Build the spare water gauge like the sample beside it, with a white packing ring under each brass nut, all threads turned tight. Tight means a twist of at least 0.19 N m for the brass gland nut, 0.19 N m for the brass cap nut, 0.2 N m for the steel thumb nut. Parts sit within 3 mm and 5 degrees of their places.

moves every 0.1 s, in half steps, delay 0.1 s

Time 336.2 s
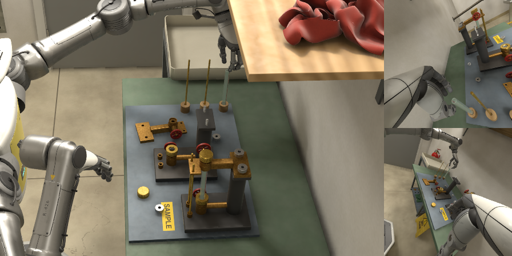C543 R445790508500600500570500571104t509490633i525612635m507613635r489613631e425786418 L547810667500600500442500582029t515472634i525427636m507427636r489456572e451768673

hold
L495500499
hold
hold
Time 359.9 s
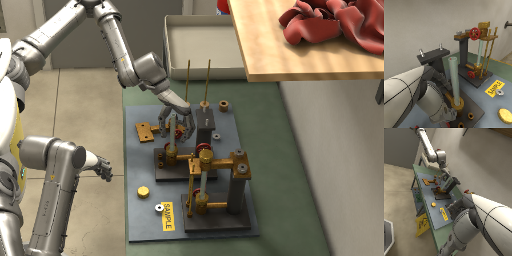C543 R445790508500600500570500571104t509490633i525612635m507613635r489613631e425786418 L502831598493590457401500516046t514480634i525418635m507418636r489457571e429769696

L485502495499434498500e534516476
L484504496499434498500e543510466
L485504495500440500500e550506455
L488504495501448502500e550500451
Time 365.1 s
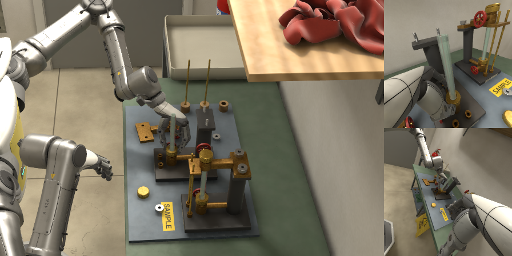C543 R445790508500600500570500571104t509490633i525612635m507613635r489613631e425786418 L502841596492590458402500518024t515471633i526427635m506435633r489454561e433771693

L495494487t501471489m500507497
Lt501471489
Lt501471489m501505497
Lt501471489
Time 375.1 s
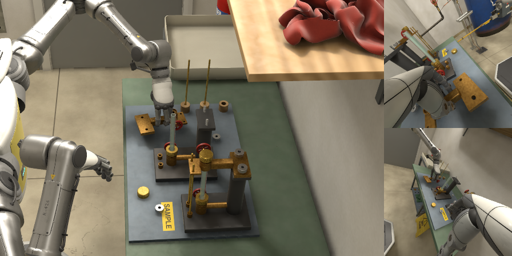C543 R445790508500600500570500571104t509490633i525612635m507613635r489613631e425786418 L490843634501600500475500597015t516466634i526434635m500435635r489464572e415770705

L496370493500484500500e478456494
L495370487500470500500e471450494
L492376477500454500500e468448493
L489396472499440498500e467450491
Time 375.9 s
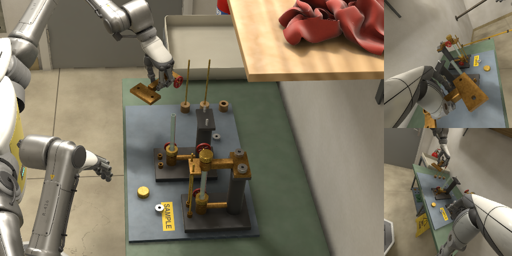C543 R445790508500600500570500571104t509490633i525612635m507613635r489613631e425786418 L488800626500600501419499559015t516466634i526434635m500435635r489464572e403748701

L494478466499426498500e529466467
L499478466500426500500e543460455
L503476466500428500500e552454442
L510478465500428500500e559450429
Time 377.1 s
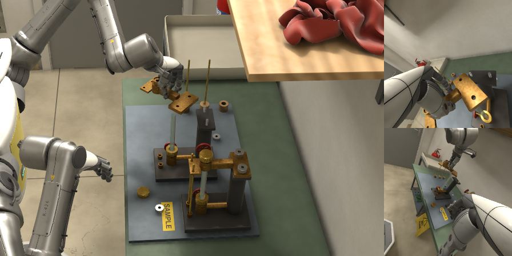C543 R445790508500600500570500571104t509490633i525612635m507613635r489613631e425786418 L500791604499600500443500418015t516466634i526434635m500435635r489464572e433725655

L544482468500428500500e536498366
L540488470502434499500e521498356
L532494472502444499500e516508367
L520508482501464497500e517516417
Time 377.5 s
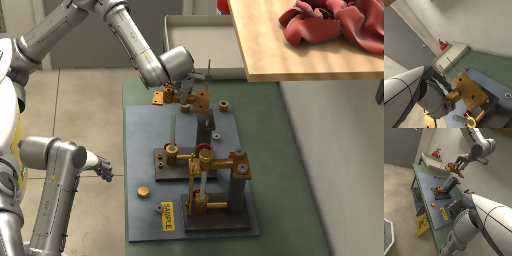C543 R445790507500600500571500571104t509490633i525612635m507613635r489613631e425786418 L511789597498600500492500400015t516466634i526434635m500435635r489464572e440724627

L507520496501486497500e515516466
L499514505e510512490
Le507508496
hold
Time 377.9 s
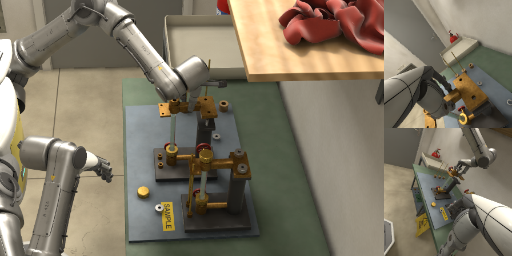C543 R445790508500600500570500571104t509490633i525612635m507613635r489613631e425785418 L514794594499600500509500400015t516466634i526434635m500436635r489464572e443727616

L496490500
L497492502500500500500
L497492502
L496494505500502500500
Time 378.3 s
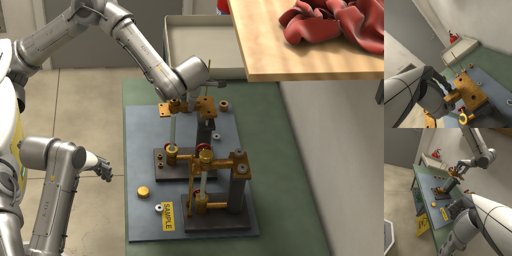C543 R445790507500600500570500571104t509490633i525612635m507613635r489613631e425786418 L514794594499600500509500400015t516466634i526434635m500436635r489464572e443727617

L495502503502504499500
L495508503503506501500
L495510503503506501500
L497510502
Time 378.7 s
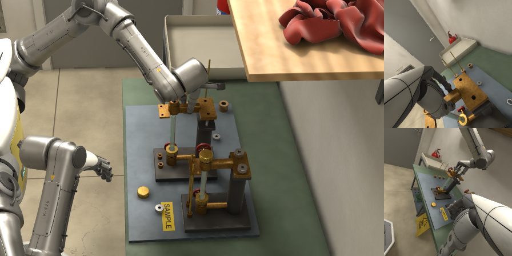C543 R445790508500600500570500571104t509490633i525612635m507613635r489613631e425786418 L514796594499600501506501400015t516466634i526434635m500435635r489464572e443727617

L497508502
L497504502
L497504502
L497506502
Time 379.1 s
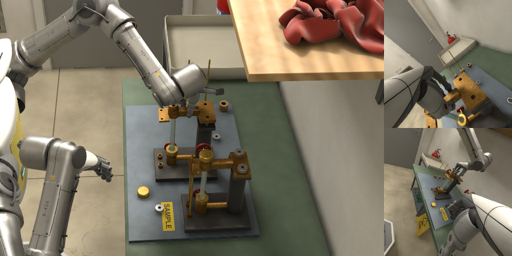C543 R445790508500600500570500571104t509490633i525612635m507613635r489613631e425786418 L514800594499600502505502400015t516466634i526434635m500435635r489464572e444728617

L497506502e505506493
L497504502e507506492
L497504502e506508494
L497500502e506508494
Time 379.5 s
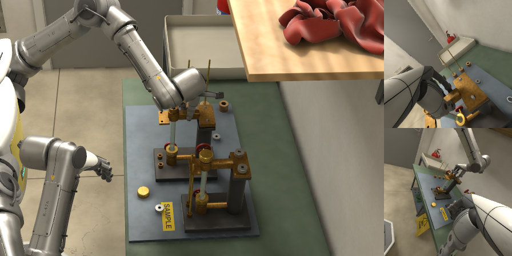C543 R445790507500600500570500571104t509490633i525612635m507613635r489613631e425786418 L514802594499600502505502400015t516466634i526434635m500435635r489464572e445728617

Le504506495
L497494502
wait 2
L498500504t504479492i498511496m503511495
Lt500499500i500501500m500501500
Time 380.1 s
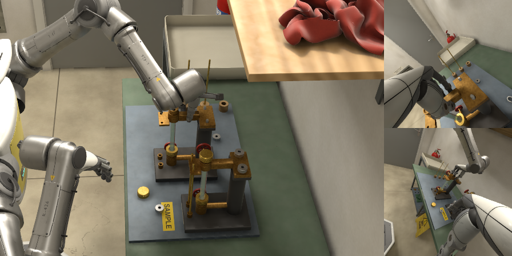C543 R445790507500600500570500571104t509490633i525612635m507613635r489613631e425786418 L514803594499600502505502400016t516467634i526434635m500435635r489464572e445729617

Lt500501500i500499500m500499500
Li500499500
Li500499500m500499500
Lt500500499i500498500m500499500
Lt500503500i500494500m500494500r500498500
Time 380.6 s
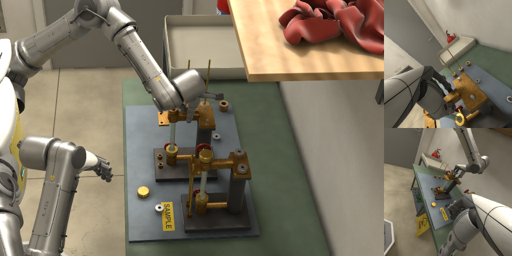C543 R445790507500600500570500571104t509490633i525612635m507613635r489613631e425786418 L514803594499600502505502400020t515470634i526433635m500434636r489464572e445729617

Lt499507500i500491500m502491500r500496500
Lt499506500i500494500m504492500r500495500
Lt500503500r500496500
Lm504499500r500497500
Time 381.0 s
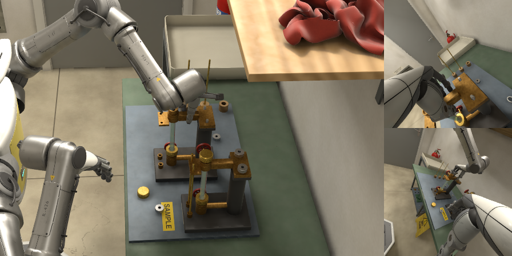C543 R445790507500600500570500571104t509490633i525612635m507613635r489613631e425786418 L514804595499600502505502400034t514475634i526425635m502426636r489460572e445729617

Lt500499500
L497492502m502500499
L497478502r500499500
L497466502m501500500
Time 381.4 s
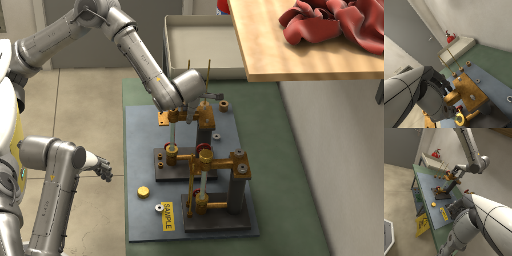C543 R445790507500600500570500571104t509490633i525612635m507613635r489613631e425786418 L514803594499600502505502400034t514475634i526425635m506425635r489457572e445729617

L497462502
L497470502
hold
hold
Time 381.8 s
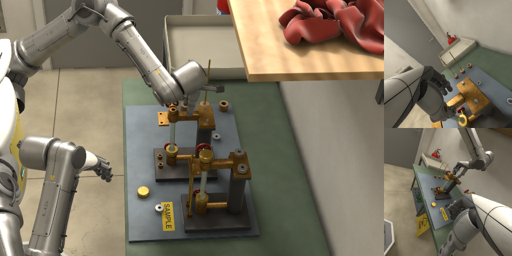C543 R445790507500600500570500571104t509490633i525612635m507613635r489613631e425786418 L514796594499600502505502400034t514475634i526425635m507425635r489457572e443727617

hold
hold
L498482501500502500500t500502500i500497500m500497500
L505466504500506500500
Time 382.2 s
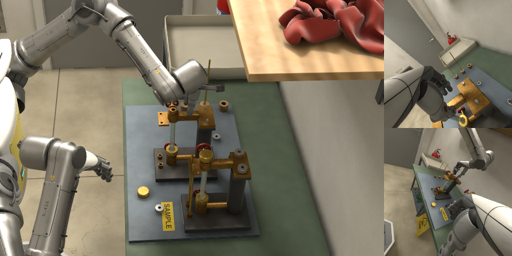C543 R445790507500600500570500571104t509490633i525612635m507613635r489613631e425786418 L514796595499600502505502400034t514475634i526425635m507425635r489457572e443727617

L533468513500520500500
L567482524499536498500e518518508
L591510531499548498500
L602532534499556498500
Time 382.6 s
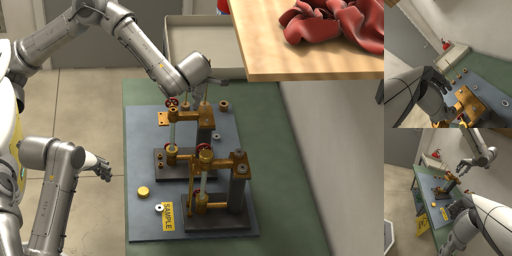C543 R445790507500600500570500571104t509490633i525612635m507613635r489613631e425786418 L521791597499600502490502401039t514477634i526422635m507422635r489456572e444728618

L604544537499560498500
L601546539498562497500e536550542
L583550545498568497500e524540558
L558554550498572497500
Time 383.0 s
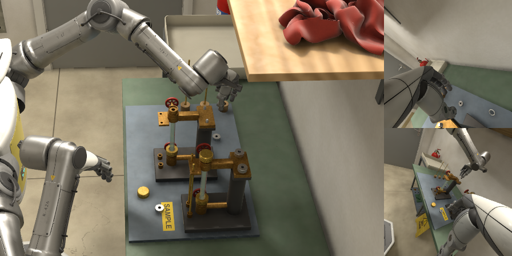C543 R445790508500600500570500571104t509490633i525612635m507613635r489613631e425786418 L544799604499600501449501414039t514477634i526422635m507422635r489456572e452738626

L526556554498574497500
L497556555498574497500
L467560556496574498500e467516627
L448566555497572499500e459522625
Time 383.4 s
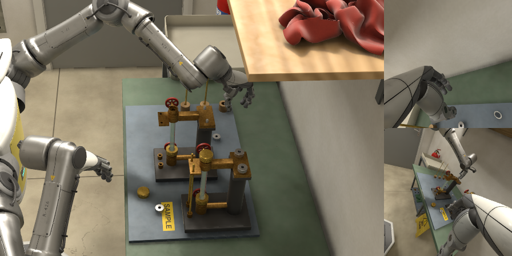C543 R445790508500600500570500571104t509490633i525612635m507613635r489613631e425786418 L552811615500600502412501453039t514477634i526422635m507422635r489456572e451744647

L447582549497564499500e466540609
L457598541496554500500e481554587
L470604529497536502500e498558557
L481598515498520501500e511556531
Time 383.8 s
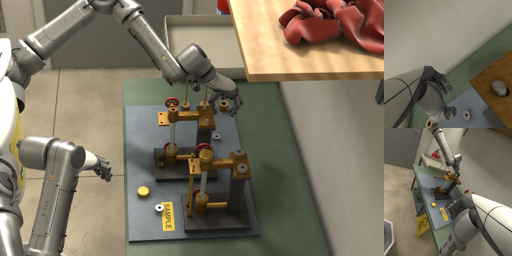C543 R445790508500600500570500571104t509490633i525612635m507613635r489613631e425786418 L542829625501600501400501499039t514477634i526422635m507422635r489456572e444750671

L490576506e514546513
L494546501
L496520500
hold
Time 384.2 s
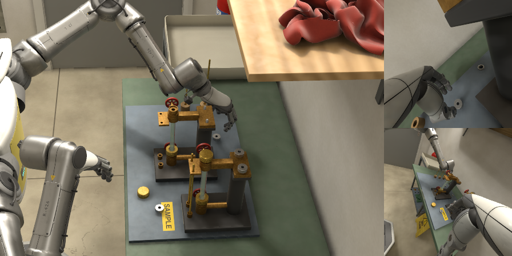C543 R445790508500600500570500571104t509490633i525612635m507613635r489613631e425786418 L540845627500600501400500508039t514477634i526422635m507422635r489456572e446760675

hold
hold
L498512501
L498526501498502501500
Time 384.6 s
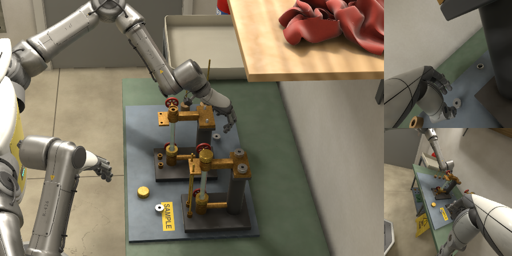C543 R445790508500600500570500571104t509490633i525612635m507613635r489613631e425786418 L540846627500600500400500508039t514477634i526422635m507422635r489456572e446760675

L498532501
L498532501
L498528501
L496524500
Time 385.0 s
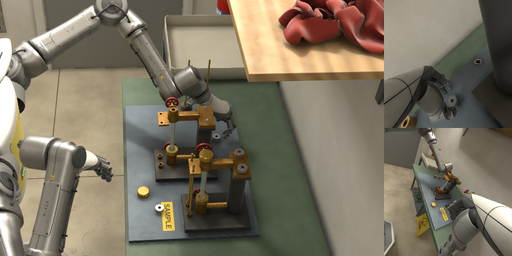C543 R445790508500600500570500571104t509490633i525612635m507613635r489613631e425786418 L540854627500600500400500508039t514477634i526422635m507422635r489456572e447765676

L496512500
hold
L498500501
hold
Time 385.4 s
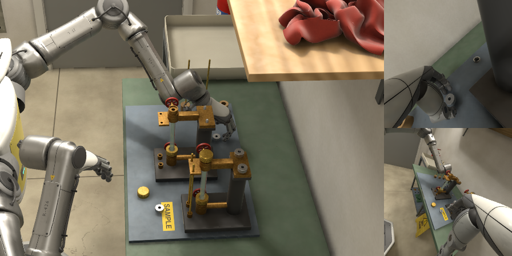C543 R445790508500600500570500571104t509490633i525612635m507613635r489613631e425786418 L540856627500600500400500509039t514477634i526422635m507422635r489456572e448767676

hold
hold
Lt500497500i500503500m500504500
Lt501496500i500505500m500505500
Lm500505500
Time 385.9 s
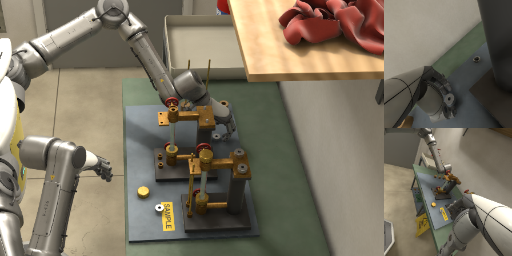C543 R445790508500600500570500571104t509490633i525612635m507613635r489613631e425786418 L540856627500600500400500509036t514475634i526423635m507424635r489456572e448768676

Lt501497500i500504500m500505500
Lt500497501i500504500m500505500
Li500504500m500505500
Lt501497500i500505500m500505500
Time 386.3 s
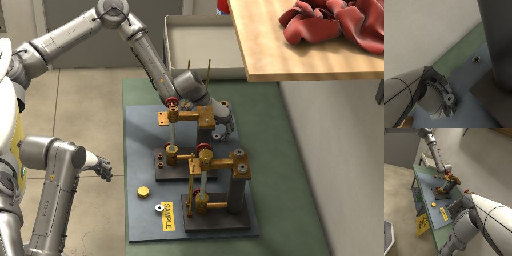C543 R445790508500600500570500571104t509490633i525612635m507613635r489613631e425786418 L540856627500600500400500509026t515471634i526429635m507430635r489456572e448768676

Lt501495500i500505500m500505500
Lt500499500i500505500m500501500
Li500505500
Lt501495499i499501500m500503499r500500499
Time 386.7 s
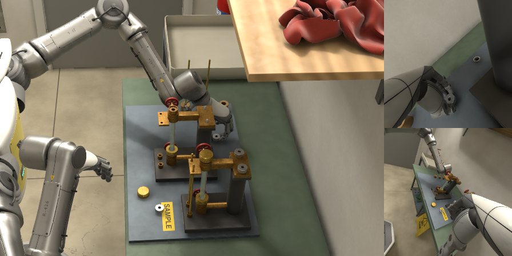C543 R445790508500600500570500571104t509490633i525612635m507613635r489613631e425786418 L540856627500600500400500509022t515471635i526433636m507433636r489456572e448768676

Lt501489497i499502499m500506498r500500497
Lt501490498
Lt501490498i499504499r500500497
Lt501491498r500500497
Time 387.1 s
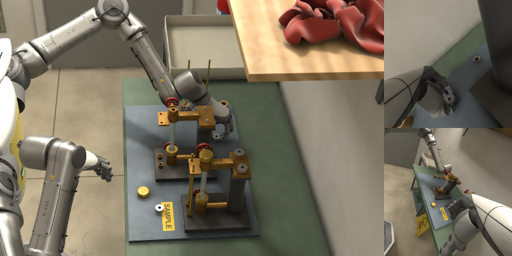C543 R445790508500600500570500571104t509490633i525612635m507613635r489613631e425786418 L540856627500600500400500509020t515469634i526433636m507433636r489456569e448768676

Lt501491498r500500497
Lt501491498r500500497
Lt501490498r500499497
Lt501490498m500506498r500499497
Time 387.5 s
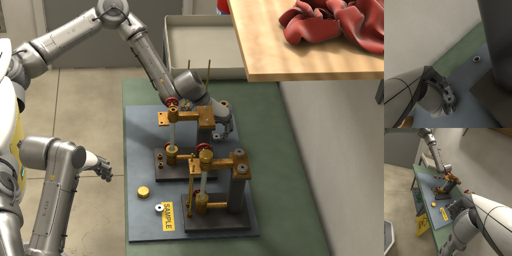C543 R445790508500600500570500571104t509490633i525612635m507613635r489613631e425786418 L540856627500600500400500509020t515469634i526433636m507433636r489456565e448768676

L497494502t501490497r500499497
L497484502t501490497i499505498
L498468501t501490497r500499498e498478492
L498452501t501490498e494466490
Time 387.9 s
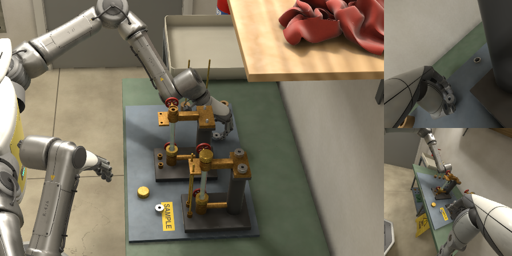C543 R445790508500600500570500571104t509490633i525612635m507613635r489613631e425786418 L540854627500600500400500509020t515469634i525434636m507434636r489455562e448767676

L498428501t501489498r500499499e487452489
L497404502t501489498r500499499e480442489
L497386499t501488497e477438488
L497382499t501488497e476440486
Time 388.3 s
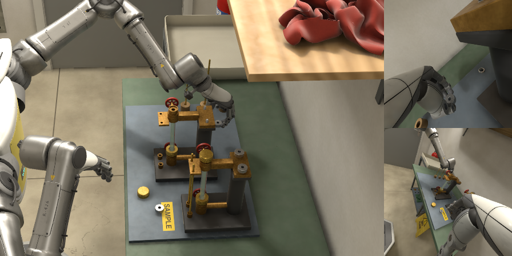C543 R445790508500600500570500571104t509490633i525612635m507613635r489613631e425786418 L540837627500600499400500509020t515469635i525434635m507434636r489454560e444756675

L498380501t501488497e476446486
L497380502t501488497m499507497e478452485
L498380501t501488497e479458484
L498380501t501488497e484464484
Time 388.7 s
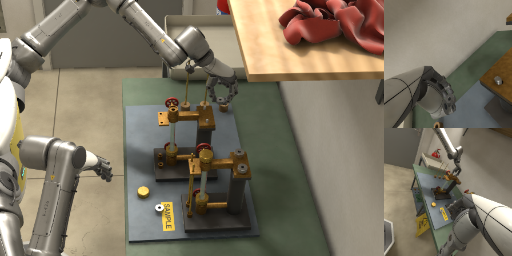C543 R445790508500600500570500571104t509490633i525612635m507613635r489613631e425786418 L540812627500600499400500509019t515469634i525434635m507434636r489454560e438744673

L496380500500498500500t501488497m500506498e486464480
L495380499500492500500t500488497e490464474
L492402491502476499500t500488497e492460461
L485440478502452499500t500488497e496456445
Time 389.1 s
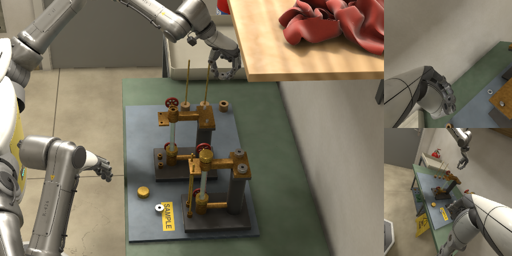C543 R445790508500600500570500571104t509490633i525612635m507613635r489613631e425786418 L540786626500600499400500504019t515469634i525434635m507434636r489454560e434735669

L481474472500436500500t500488497e501456433
L479498468500430500500t500488497
L479512471503428501500t500488497
L480518472503428501500t500488497
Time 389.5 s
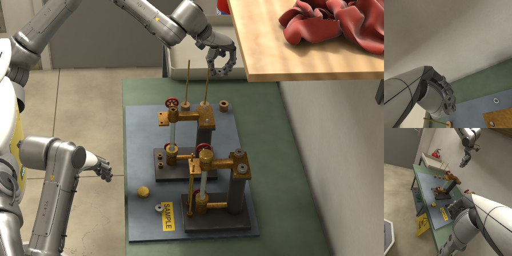C543 R445790507500600500570500571104t509490633i525612635m507613635r489613631e425786418 L536781620500600499409500458019t515469634i525434635m507434636r489454560e433726656

L480516472500428500500t500488497e525490407
L479516471500428500500t500488497i500505499e528496403
L479514471503428501500t500488497e532508403
L480514470503428501500t500488497e536520406
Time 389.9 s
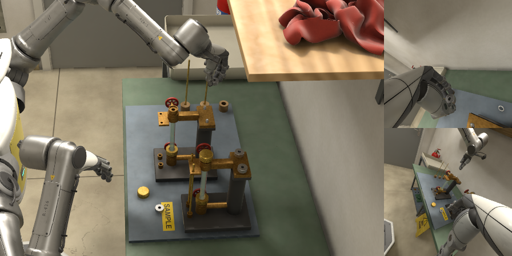C543 R445790507500600500570500571104t509490633i525612635m507613635r489613631e425786418 L532785613500600499444499417019t515469634i526434635m507434636r489454560e437723638

L480516470500428500500t500488497e538530409
L480518472500428500500t500488497e537538416
L481522474501432502500t500488497e540546424
L482528476501438502500t500488497e538550434
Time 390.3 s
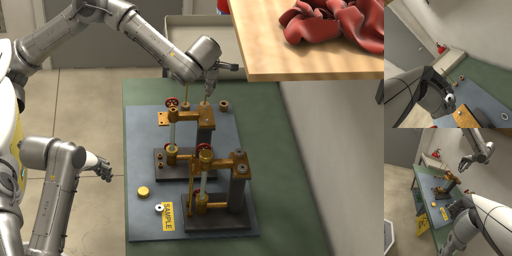C543 R445790507500600500570500571104t509490633i525612635m507613635r489613631e425786418 L528788606501600499494499400019t515469634i526434636m507434636r489454560e443727620

L486534483501454502500t500488497
L492538493503476501500t500488497
L497528502t500488497
Lt500488497
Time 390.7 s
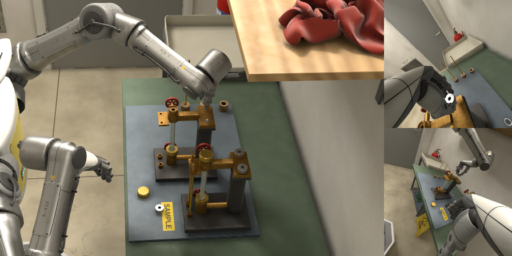C543 R445790507500600500570500571104t509490633i525612635m507613635r489613631e425786418 L526795603501600500522500402019t515469634i526434636m507434636r489454560e449734611

L497502502t500488497
Lt500489497
Lt500489497
L498504504498500501500t500489497
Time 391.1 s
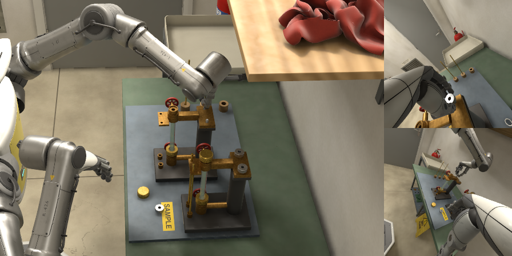C543 R445790507500600500570500571104t509490633i525612635m507613635r489613631e425786418 L526796603500600500522500402019t515469634i526434636m507434636r489454560e449735611

L496512505499500503500t500489497m500507497
L496514505t500489497
L497510502t500489497
L497506502t500489497
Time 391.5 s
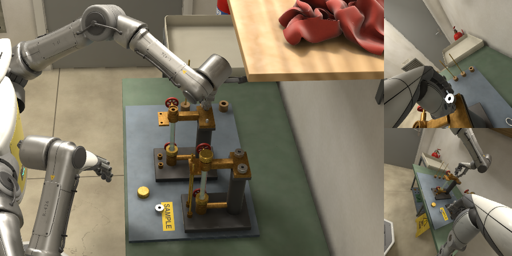C543 R445790508500600500570500571104t509490633i525612635m507613635r489613631e425786418 L526799603499600500522500402019t515469634i526434636m507434636r489454560e450736612

Lt500489497
Lt500489497
Lt500489497
Lt500489497
Lt500485496i498506498m499508497
Lt500484496
L498500501500516500500t500484496
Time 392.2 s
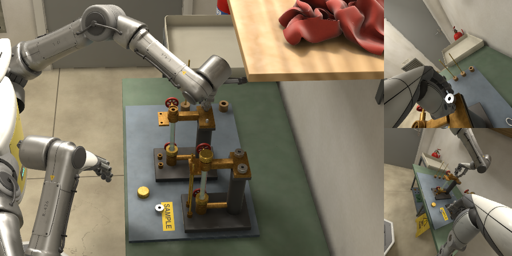C543 R445790507500600500570500571104t509490633i525612635m507613635r489613631e425786418 L526799603499600500522500402019t515469634i526434635m507434636r489454560e450736612

L498500501500544500500t500484496
L497500502500572500500t500485496i499507498e469456546
L497500502500594500500t500485496
L497500502500604500500t500485496
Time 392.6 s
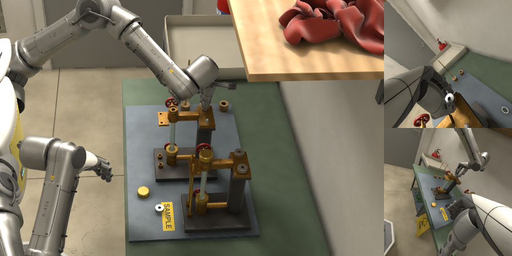C543 R445790507500600500570500571104t509490633i525612635m507613635r489613631e425786418 L526799603499600501482501402019t515469634i526434636m506434636r489454560e446730617

L498500504497608499500t500485496e460470604
L497500502497610499500t500485496
L497500502497608499500t500485496
L497500502497608499500t500485496e480522618
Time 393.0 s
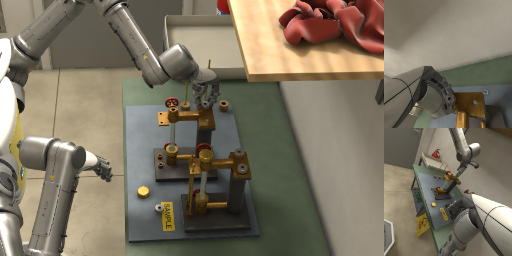C543 R445790508500600500570500571104t509490633i525612635m507613635r489613631e425786418 L526799603500600502416501445019t515468634i526433636m506434636r489454560e437723639

L495500503497608499500t500485496
L495500503498608501500t499485496m500509496
L497500502498606501500t499486496i499508497
L497500502497604499500t499486496e529600583
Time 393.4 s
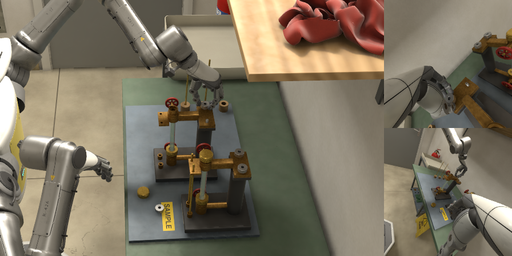C543 R445790508500600500570500571104t509490633i525612635m507613635r489613631e425786418 L526799603500600502405500533019t515468634i526433636m506433636r489454560e433733666

L497500502497604499500t499486496e547632574
L499500505498604501500t499485496
L498498504499606503500t499485496
L497498502498602501500t499486496
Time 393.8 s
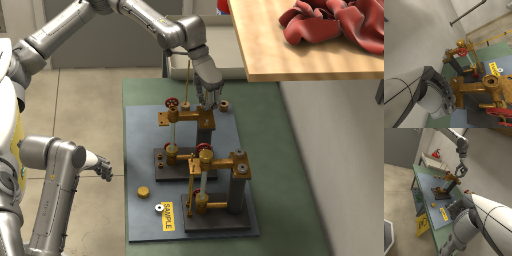C543 R445790508500600500571500571104t509490633i525612635m507613635r489613631e425786418 L526799603502600502456500590019t515468634i526434635m507434636r489454560e444756675

L498500504497588502500t499486496
L498500504499566503500t499485496
L497500502501534502500t499485496
Lt499485496
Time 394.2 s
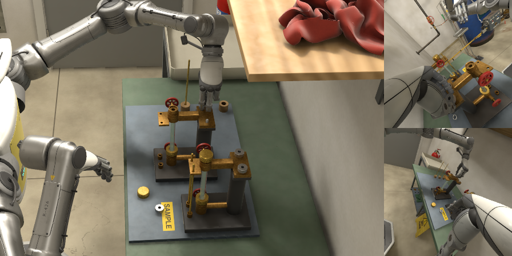C543 R445790507500600500570500571104t509490633i525612635m507613635r489613631e425786418 L526799603502600499503501600019t515469634i526434635m507434636r489454560e452764668

Lt499485496
Lt499485496
Lt499491498i499504499m500505498
L498498504t500498500i500501500m500501500
Lt500501500i500499500m500499500
hold
Lt500501500i500499500m500499500
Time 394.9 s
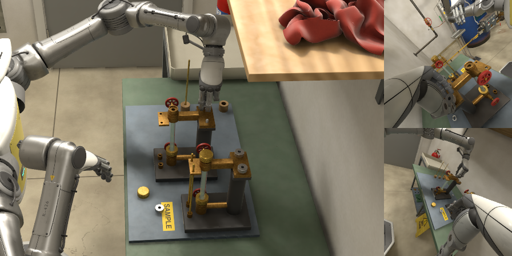C543 R445790507500600500570500571104t509490633i525612635m507613635r489613631e425786418 L526799603502600500504500600022t515470635i527432635m507432636r489454560e453765666

Lt500501500i500499500
L497498502t499504500i500496500m500496500
Lt499505500i499493500m500491499r500502504
Lt500503500r500503507
Li499497500m500496500r500502508
